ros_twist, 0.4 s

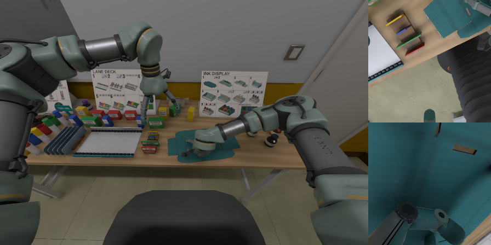R 486 -84 835, 40 -3 -92, 91 -8 40, 114, tips 0 28 102, 67 46 147, -74 44 145. L 505 108 1102, 0 0 -100, 0 -100 0, 142, tips 0 82 147, 71 -41 147, -71 -41 147. Base. Head 0 44. Camera 108 0 1415, 72 0 -70, 0 -100 0

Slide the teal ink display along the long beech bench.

right_twist: {linear: {x: -0.006, y: 0.024, z: 0.011}, angular: {x: 0.00, y: 0.00, z: 0.00}}
right_gripper: {position: 0.098}
right_thumb: {thumb_x: 0.000, thumb_y: 0.000, thumb_z: 0.000}
right_index: {index_x: 0.000, index_y: 0.000, index_z: 0.000}
right_middle: {middle_x: 0.000, middle_y: 0.000, middle_z: 0.000}
left_twist: {linear: {x: 0.000, y: 0.000, z: 0.000}, angular: {x: 0.00, y: 0.00, z: 0.00}}
left_gripper: {position: 0.142}
left_thumb: {thumb_x: 0.000, thumb_y: 0.000, thumb_z: 0.000}
left_index: {index_x: 0.000, index_y: 0.000, index_z: 0.000}
left_middle: {middle_x: 0.000, middle_y: 0.000, middle_z: 0.000}
cmd_vel: {linear: {x: 0.000, y: 0.000}, angular: {z: 0.000}}
head: {pan: 0.00, tilt: 0.00}
